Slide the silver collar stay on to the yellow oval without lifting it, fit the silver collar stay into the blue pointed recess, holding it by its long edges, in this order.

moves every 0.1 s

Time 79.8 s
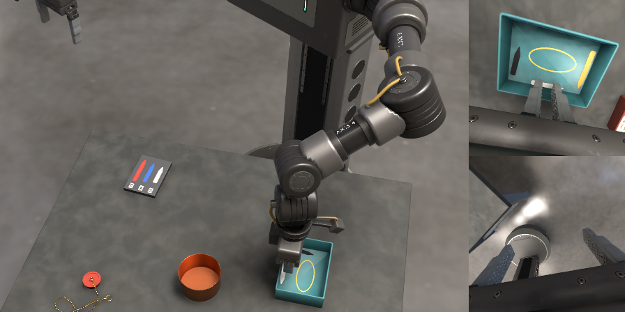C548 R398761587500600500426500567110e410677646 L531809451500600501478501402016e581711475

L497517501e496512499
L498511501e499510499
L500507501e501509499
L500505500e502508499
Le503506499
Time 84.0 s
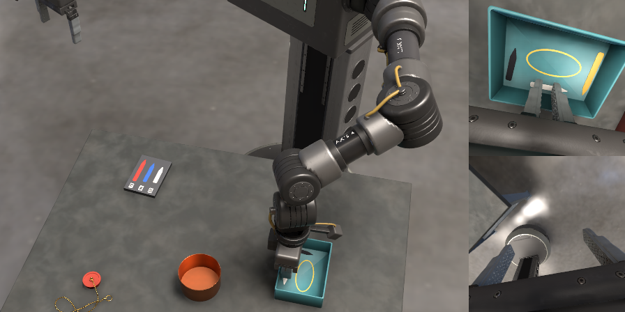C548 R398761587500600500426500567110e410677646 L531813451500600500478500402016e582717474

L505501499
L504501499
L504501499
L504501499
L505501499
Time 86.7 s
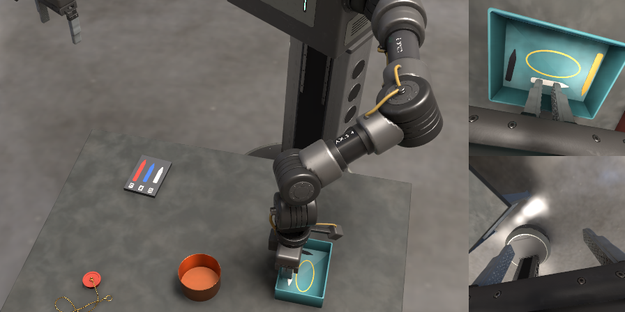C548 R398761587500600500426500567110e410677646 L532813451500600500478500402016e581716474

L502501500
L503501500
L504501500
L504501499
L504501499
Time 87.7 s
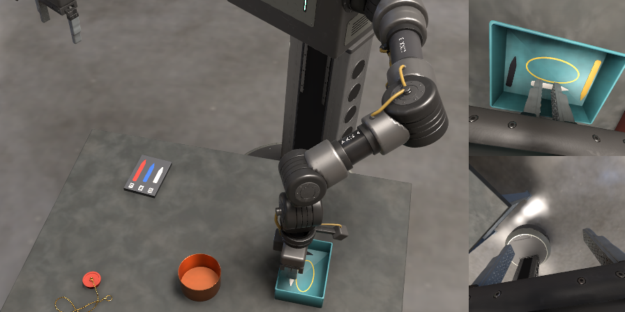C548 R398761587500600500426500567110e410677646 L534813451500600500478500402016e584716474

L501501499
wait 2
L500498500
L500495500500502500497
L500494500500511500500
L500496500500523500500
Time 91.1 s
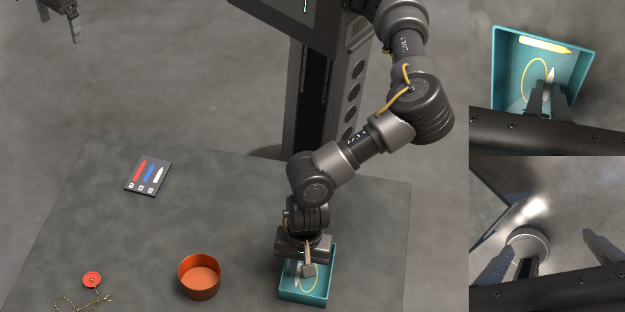C548 R398761587500600500426500567110e410677646 L537814449500600500402500521013e586715474

L506500499
L507500499
L507500499
L506500499
L505500499500501500500
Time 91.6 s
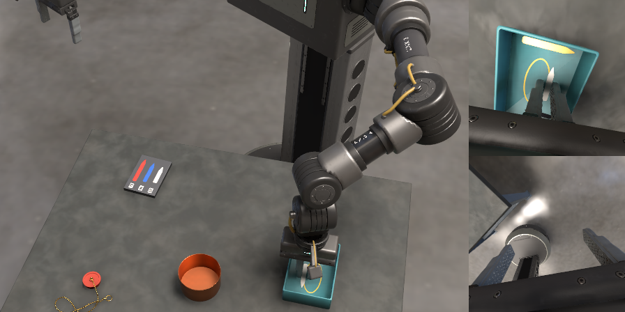C548 R398761587500600500426500567110e410677646 L540814449500600500402500521013e589715474

L503499500
L500498500
hold
hold
hold
L500499500
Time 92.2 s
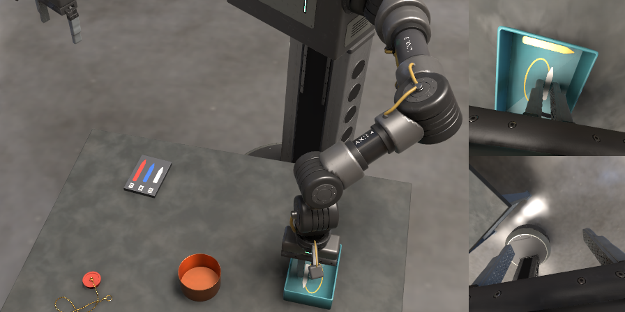C548 R398761587500600500426500567110e410677646 L541813449500600500402500522013e589714474

L500498500
hold
L500500500
L500502500
L500503500
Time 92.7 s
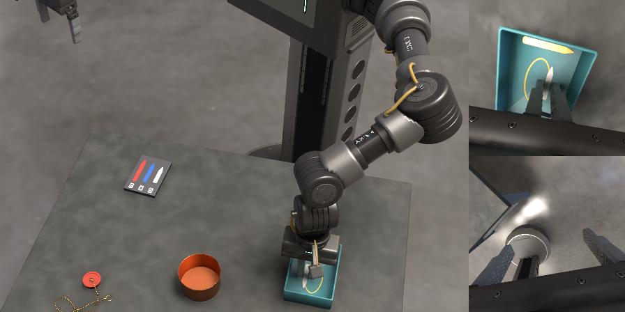C548 R398761587500600500426500567110e410677646 L541813449500600500402500522013e589714474

hold
L501501500
L503500500
L505500500
L506500499
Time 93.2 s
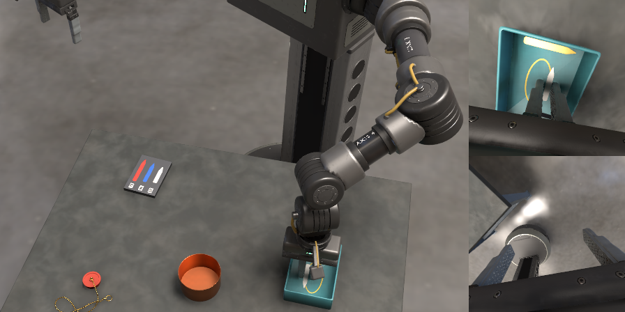C548 R398761587500600500426500567110e410677646 L542814449500600500402500522013e590715474

L506500499
L506500499500501500500
L507500499
L507500499e507504500
L506500499e509508499
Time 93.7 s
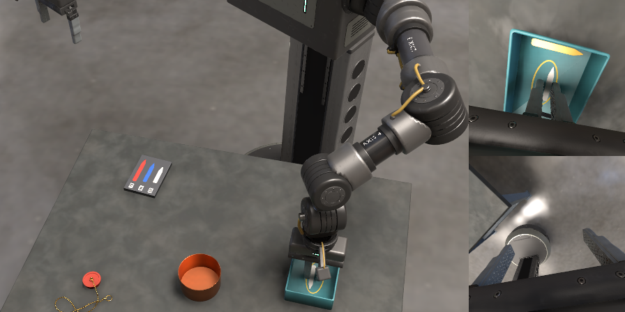C548 R398761587500600500426500567110e410677646 L545814448500600500403500523013e593715474

L503499500e506507499
L501498500e499500500
Le499498500
L499499501
hold
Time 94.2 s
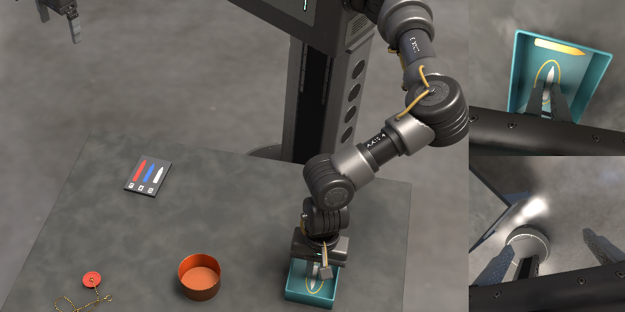C548 R398761587500600500426500567110e409676646 L545813448500600500403500523013e594716474

hold
hold
hold
L499499499503500498500
L498499498507500497500
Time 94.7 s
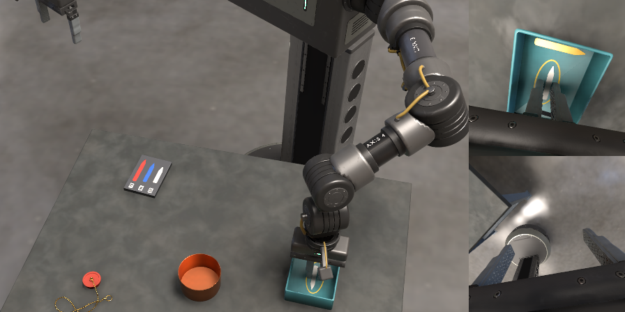C548 R398761587500600500426500567110e409677646 L545813448500600501403500523013e593716474

L498500498506500497500
L499502499
L500502500
hold
L501501500500500500495
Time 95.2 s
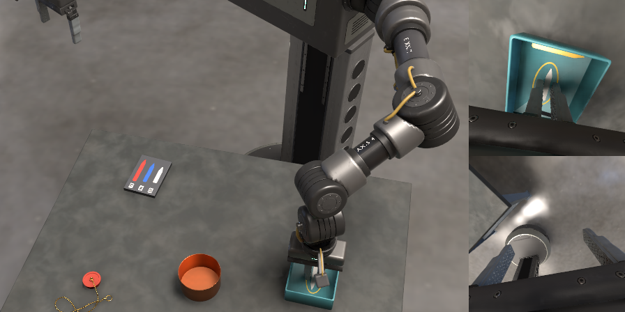C548 R398761587500600500426500567110e409677646 L545813448503600506403501523013e588717474

hold
hold
hold
L500501500499500500500
L501502500496500501500
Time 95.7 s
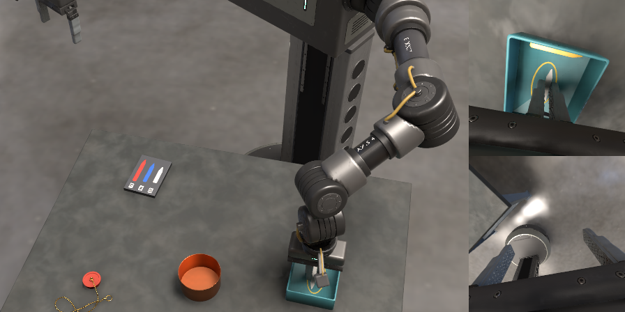C548 R398761587500600500426500567110e409677646 L545813448503600506403501523008e589717474

L500502500493500502500
L501502500491500502500
L500501500490500502500
L500500500489500503500
L500500500489500503500
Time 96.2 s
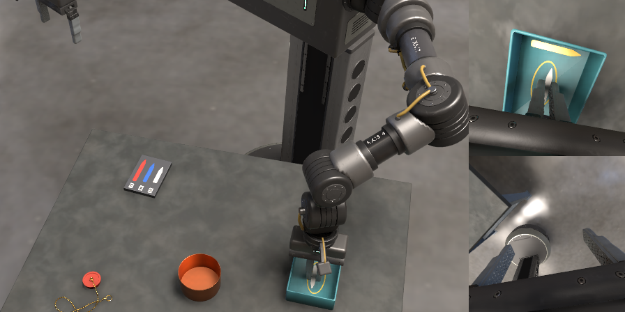C548 R398761587500600500426500567110e409677646 L545813448499600492403501522009e595716474

L500500500488500503500
L500500500488500503500
L500500500491500502500
hold
hold
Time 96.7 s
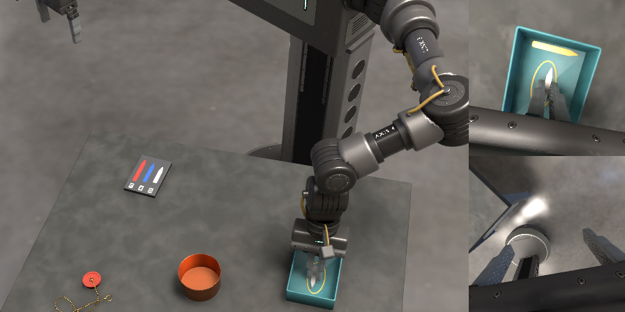C548 R398761587500600500426500567110e409677646 L545813448496597476403501522009e600716474

hold
L500499500
L500496500501500501500
L500493500502500501500
L500489500504500500500
L500483500505500499500
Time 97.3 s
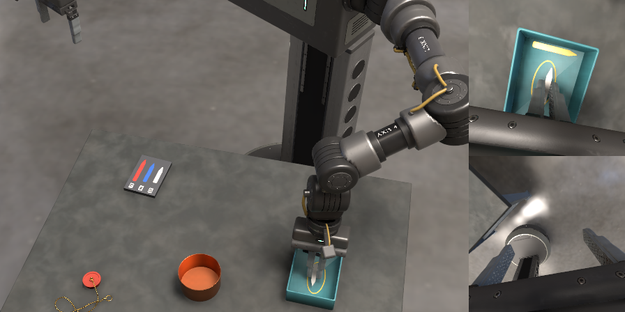C548 R398761587500600500426500567110e409677646 L545811448495598479403500522008e601715475

L500477501506500499500
L500474500506500499500
L500474500505500498500
L500483500504500499500
hold
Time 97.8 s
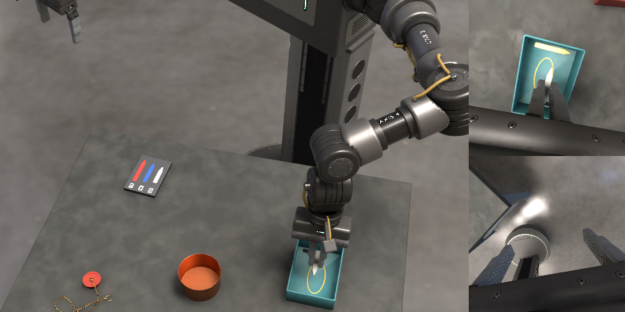C548 R398761587500600500426500567110e409677646 L545800448497599487403500522008e600710475

hold
L500500500
hold
L496495503500506500500
L488488508500515500500
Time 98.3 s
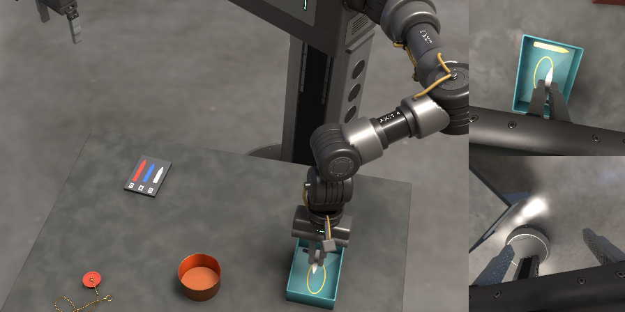C548 R398761587500600500426500567110e409677646 L544799448496599488404499527008e600710475

L478482515499526500500e490485502
L468480523499536500500
L461481528500542500500
L458483530501544499500
L457487530500544499500
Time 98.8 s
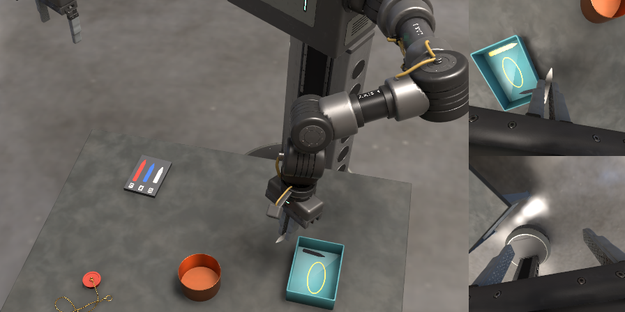C548 R398761587500600500426500567110e410677646 L527790460490599492438500579008e592703476

L457489530500544500500
L457491530500543501500e465487505
L457493530501543500500
L456495531500544500500
L456496531500544500500
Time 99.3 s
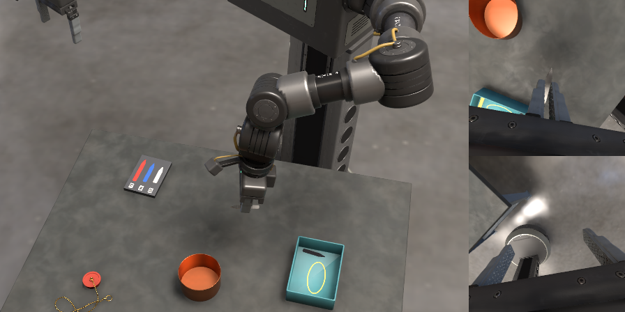C548 R398761587500600500426500567110e410677646 L506787475488599501507500600008e574697478

L456498531500544500500
L456499531501544500500
L456500531501543500500
L456501531501544501500
L456503531500544501500
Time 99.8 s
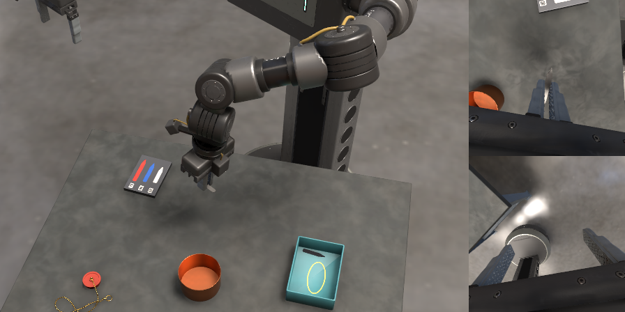C548 R398761587500600500426500567110e410677646 L485786489491599510572499569008e552695486

L456505531500544500500
L456507531500544500500
L456510531500544500500
L458513530500544501500
L458516530500544501500
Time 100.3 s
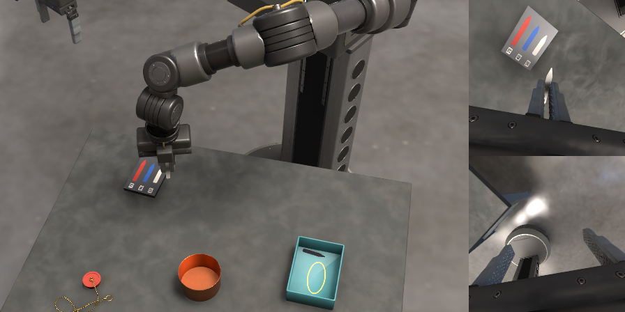C548 R398761587500600500426500567110e410677646 L464791504500599513600500502008e525697503

L462519527500537501500
L467522523500524500500
L476523517500511500500
L485521510
L492514505
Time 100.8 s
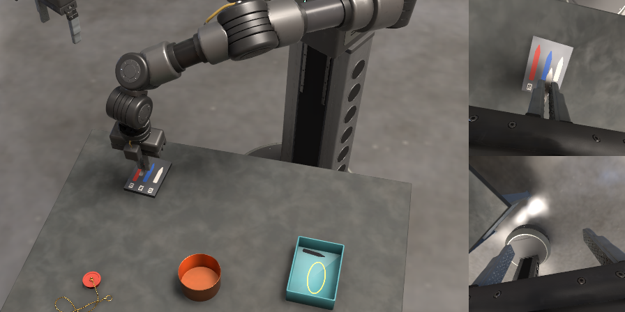C548 R398761587500600500426500567110e410677646 L451801513504599513596499473008e509707519

L497507502
L499501500
hold
hold
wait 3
L501499500
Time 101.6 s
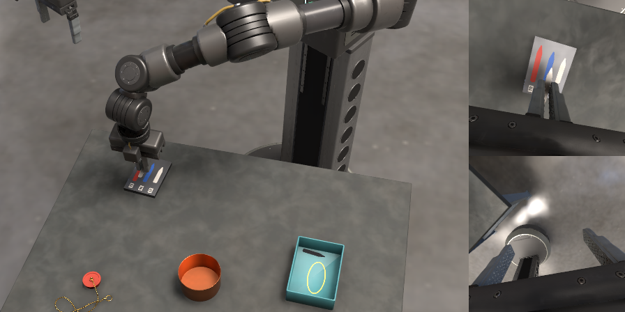C548 R398761587500600500426500567110e410677646 L450802513504599513596500474008e508708520

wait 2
L501500500
hold
L501501501499501500500
L502508506498502501500
L503515512496503501500
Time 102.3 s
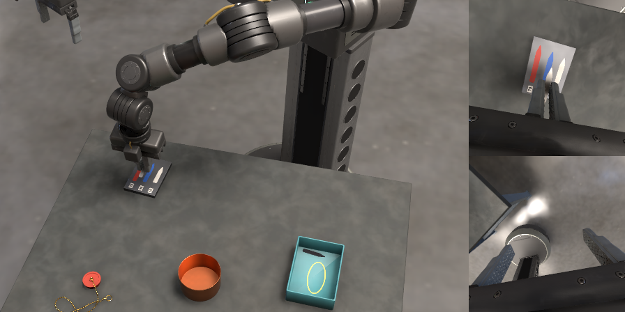C548 R398761587500600500426500567110e410677646 L451803514504599511596500472008e509708520

L504521513495503502500
L503522511496502502500
L502517506497501501500
L501509503
L500503500
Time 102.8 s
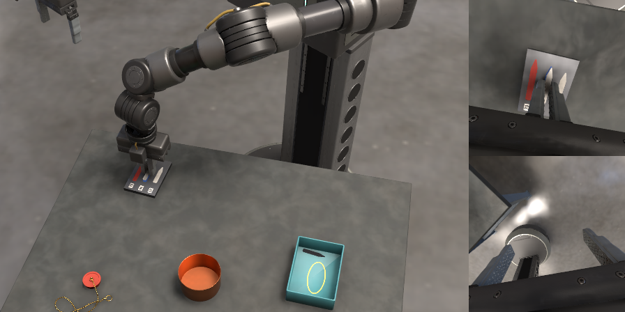C548 R398761587500600500426500567110e410677646 L452811518502600505595500470008e508711520

hold
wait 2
L500500500
L500501501
hold
hold
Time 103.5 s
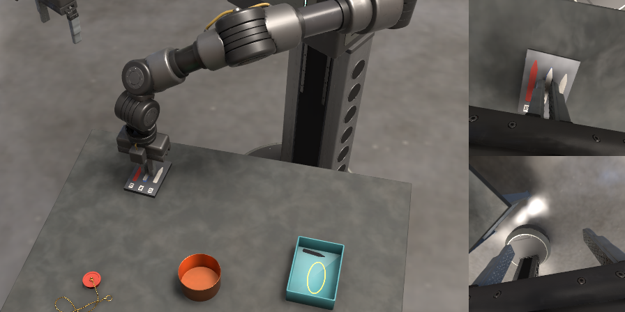C548 R398761587500600500426500567110e410677646 L452812518502600505595500470008e508711520

hold
L500500500500500500507
hold
hold
hold
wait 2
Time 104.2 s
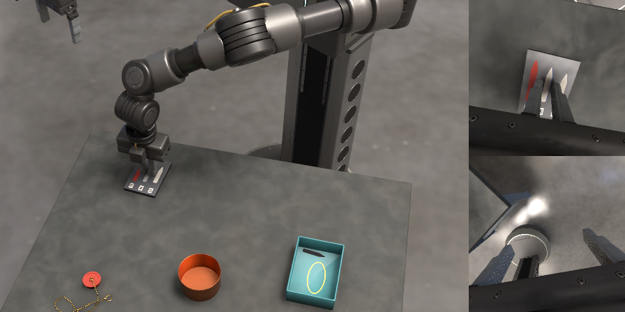C548 R398761587500600500426500567110e410677646 L452812518502600505595500470015e508711520

L501501500497500501500
L501501500495500502491
L501501500495500502500
hold
hold
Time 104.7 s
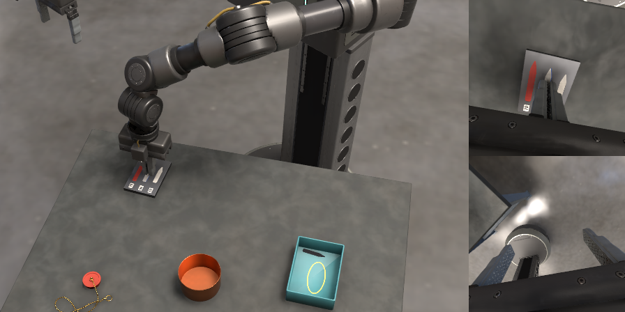C548 R398761587500600500426500567110e410677646 L452812518500600500595500470003e508710520

hold
hold
hold
L500501500
L500501501
hold
L501501502
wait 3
L500498501
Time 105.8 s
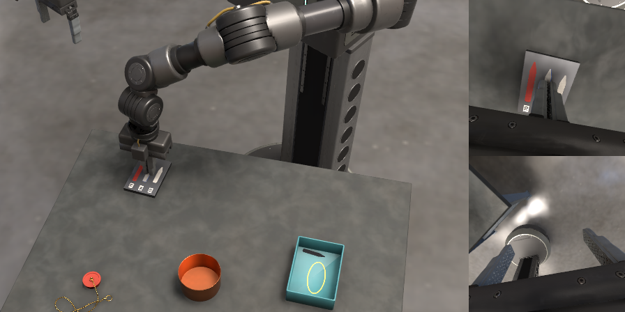C548 R398761587500600500426500567110e410677646 L452812519500600500595500470003e508710520

L500496501500501500519
L500492499
L499491497500500500500
L499491496
L499493496
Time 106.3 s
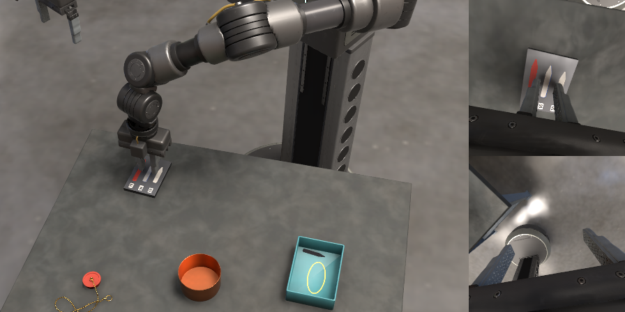C548 R398761587500600500426500567110e410677646 L452809518500600500595500469022e508708520

L499496497
hold
hold
hold
L501483500500500500508
L501465500
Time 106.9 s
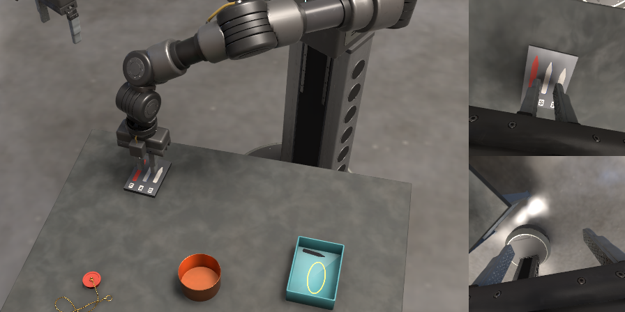C548 R398761587500600500426500567110e410677646 L452807518500600500595500469023e509706520

L500449499
L501447501
L500455500
L500467500
L500482500
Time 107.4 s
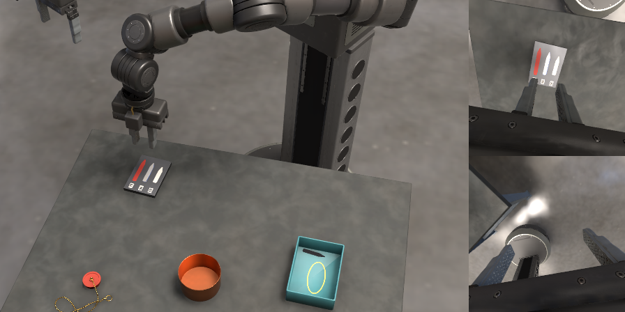C548 R398761587500600500426500567110e410677646 L452785517500600500595500469030e513691522

hold
hold
hold
hold
hold
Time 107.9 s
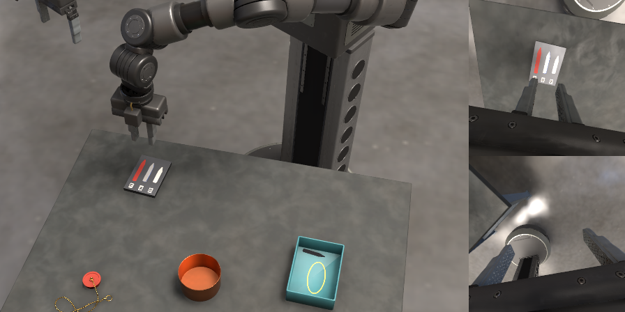C548 R398761587500600500426500567110e410677646 L452783517500600500595500469030e513690522

hold
hold
hold
hold
hold
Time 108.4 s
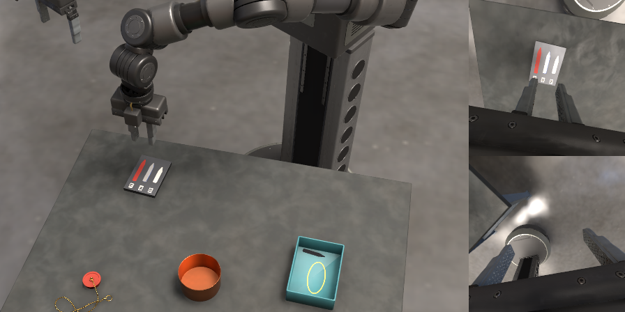C548 R398761587500600500426500567110e410677646 L452783517500600500595500469030e513690522

done
